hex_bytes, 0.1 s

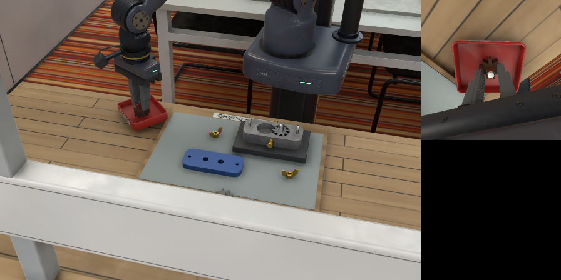R -166 662 978, 0 100 0, -75 0 66, 23. Camera 1544, 0 62 78, 100 0 0

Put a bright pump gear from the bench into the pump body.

7FC8057F0800800800CAA
